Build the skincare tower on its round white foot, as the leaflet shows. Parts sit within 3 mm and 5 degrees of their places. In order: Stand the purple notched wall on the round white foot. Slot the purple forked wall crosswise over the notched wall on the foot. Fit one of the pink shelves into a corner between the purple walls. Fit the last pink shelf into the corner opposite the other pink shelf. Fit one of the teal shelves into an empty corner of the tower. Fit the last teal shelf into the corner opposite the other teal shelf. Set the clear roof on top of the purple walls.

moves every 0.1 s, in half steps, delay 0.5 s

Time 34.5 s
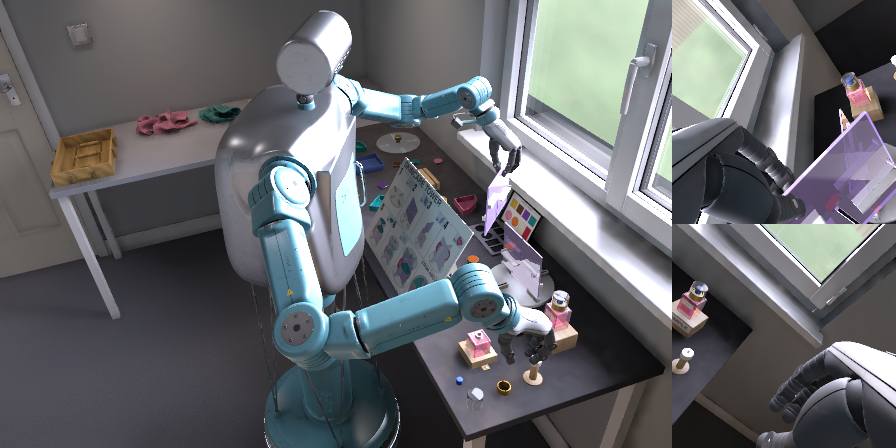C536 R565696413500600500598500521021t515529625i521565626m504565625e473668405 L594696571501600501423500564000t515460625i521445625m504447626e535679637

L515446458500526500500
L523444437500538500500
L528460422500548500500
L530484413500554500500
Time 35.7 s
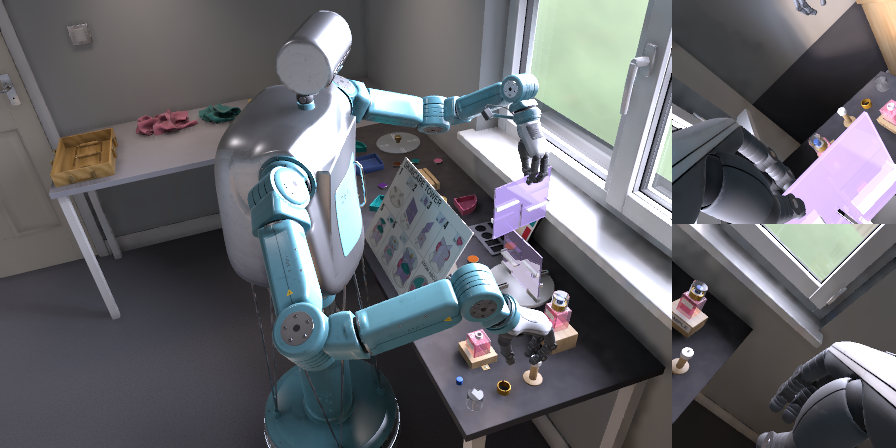C536 R565696413500600500598500521021t515529625i521565626m504565625e473668405 L605688541501600500476500597000t515460625i521445625m504447626e554671608

hold
L500504502
L499512504
L499514504
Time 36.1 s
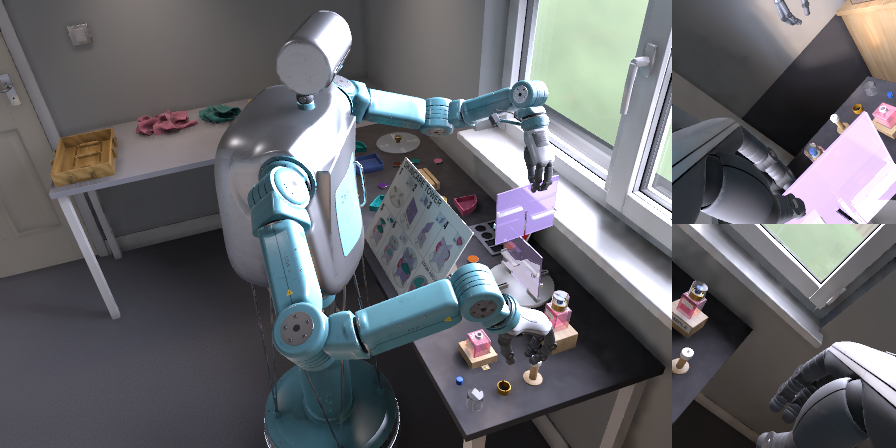C536 R564696413500600500598500521021t515529625i521565626m504565625e473668405 L605689539502600500481500598000t515460625i521446625m504447626e555670606

L499512504
L500508502
L500504502
L500504500
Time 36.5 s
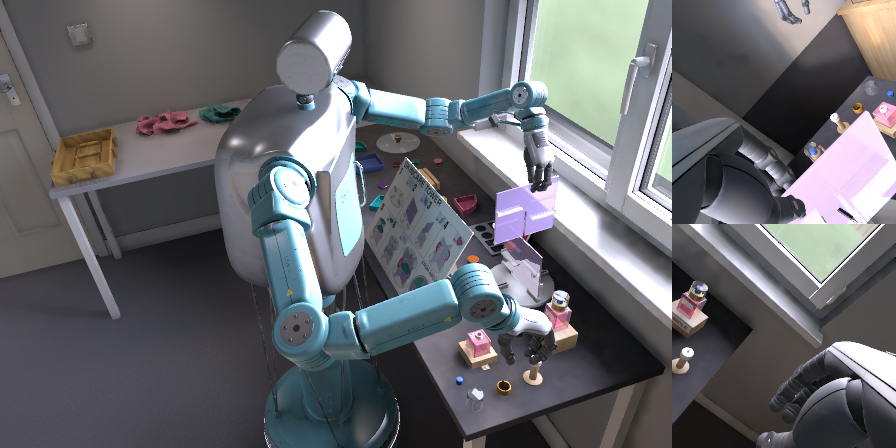C536 R564696413500600500598500521021t515529625i521565626m504565625e473668405 L605690539502600500481500598000t515461624i521446625m505448625e555671606

L500508500
L500510500
L500510500
Lt499487496i499507498
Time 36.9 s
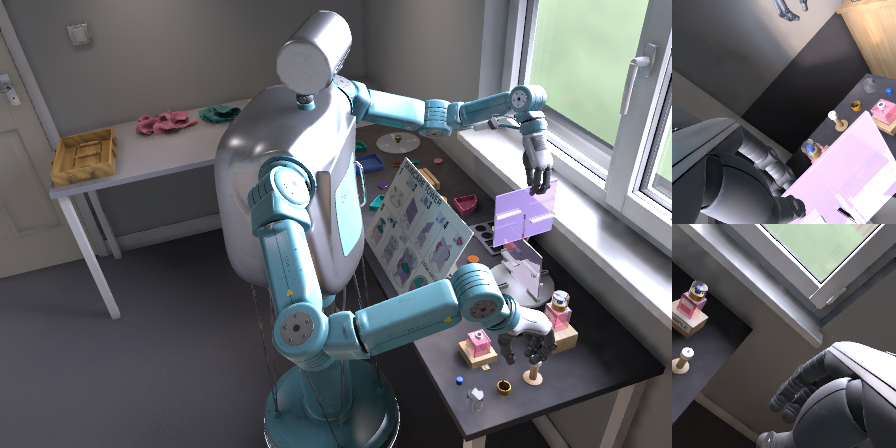C536 R564696413500600500598500521021t515529625i521565626m504565625e473668405 L605692540502600500481500598000t515461624i521446625m505448625e554672607

hold
hold
L500512500502498498500
L500526500501498496500
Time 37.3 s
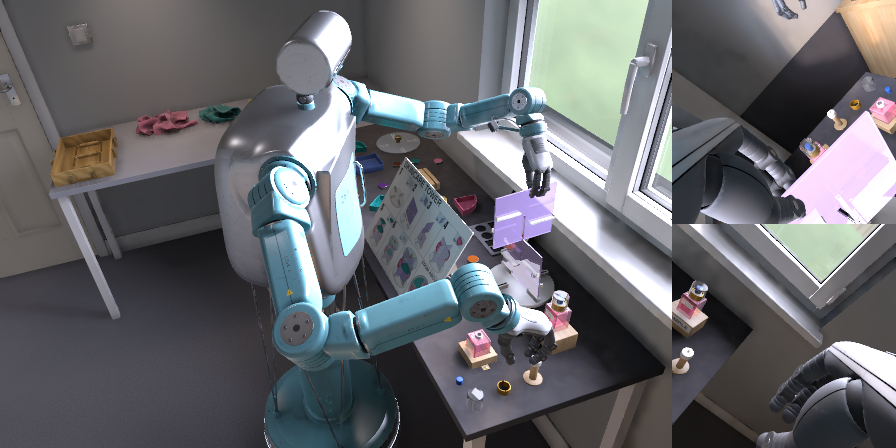C536 R564696413500600500598500521021t515529625i521565626m504565625e473668405 L605694540502600500481500598000t515461624i521446625m505448625e554673607

L500536502502498498500
L500538502
L500544502
L502546502
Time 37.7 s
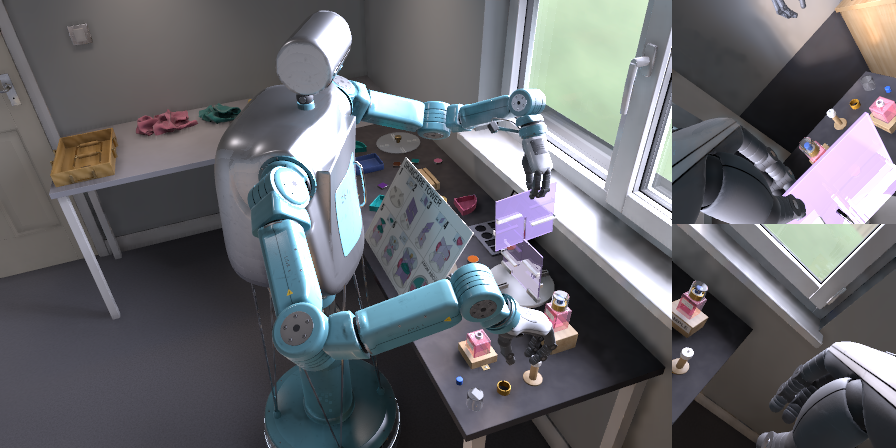C536 R564696413500600500598500521021t515529625i521565626m504565625e473668405 L605695540502600500480500598000t515461625i521446625m505448625e553673607

L504546501
L504538499
L500522500
L500506500
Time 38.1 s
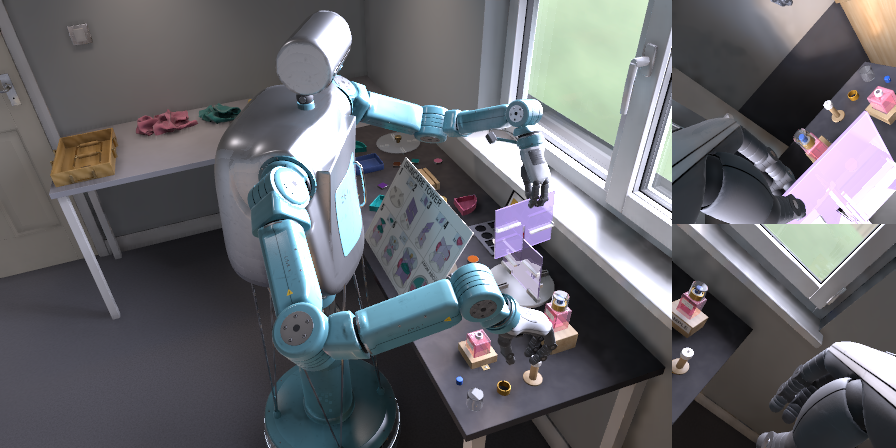C536 R564696413500600500598500521021t515529625i521565626m504565625e473668405 L606703540503600501479500598000t515461625i521446625m505448625e552677608

hold
hold
L500496500498502502500
L500494500497502505500
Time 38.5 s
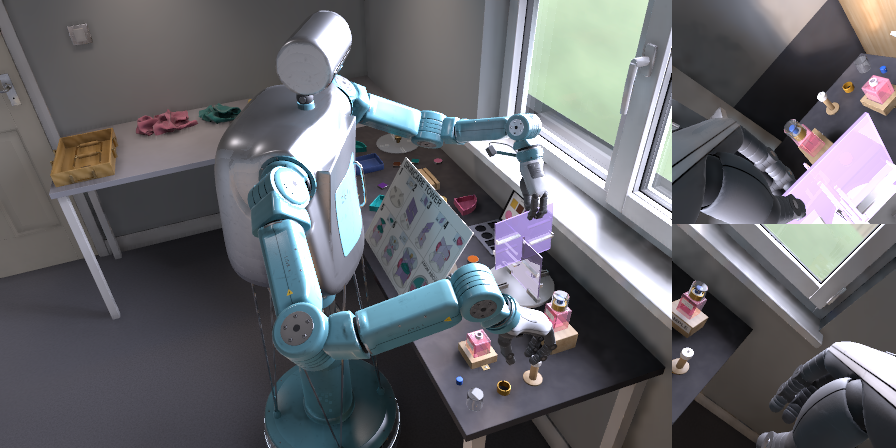C536 R565696413500600500598500521021t515529625i521565626m504565625e473668405 L606712540503600501479499598000t515461625i521446625m505448625e550680608

hold
hold
hold
L498502498500502500500
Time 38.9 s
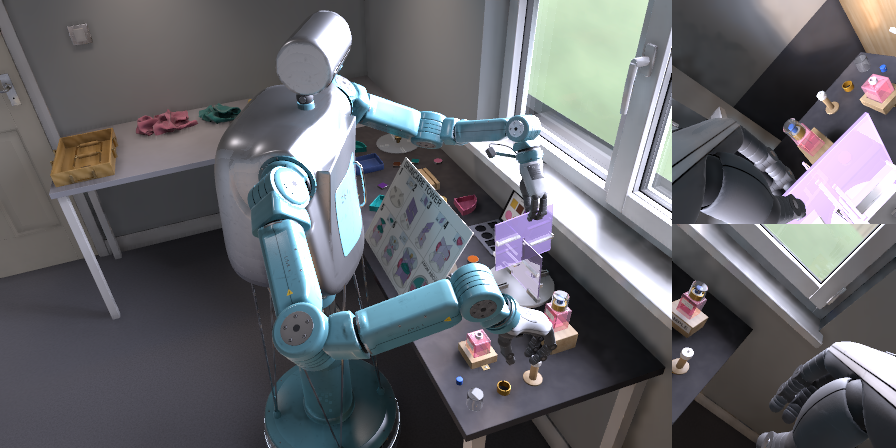C536 R564696413500600500598500521021t515529625i521565626m504565625e473668405 L606712540503600501479500598000t515461625i521446625m505448625e550681608

L498504498
L498504500
hold
L500504500
L500508500
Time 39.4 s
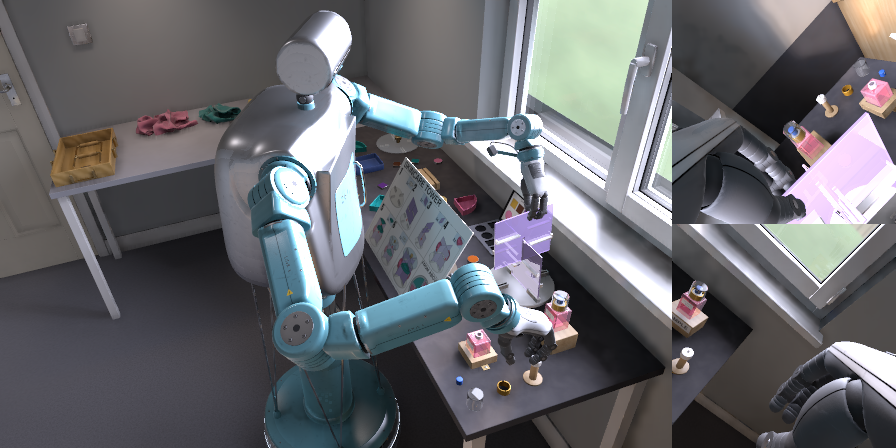C536 R564696413500600500598500521021t515529625i521565626m504565625e473668405 L606711540501600500480500598000t515461625i521446625m505448625e550680607

L500510500
L500510500
hold
hold
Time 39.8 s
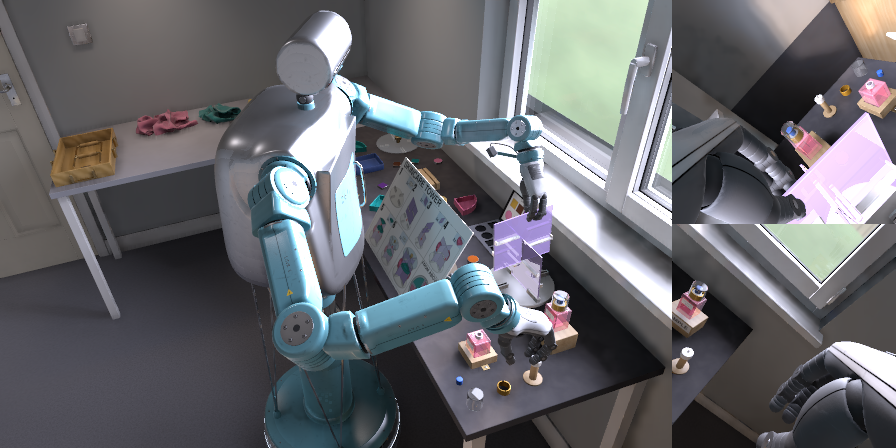C536 R564696413500600500598500521021t515529625i521565626m504565625e473668405 L606712540501600500481500598000t515461625i521446625m505448625e550681607

hold
L507510503499500504500
L513522505498500509500
L517526504498500509500
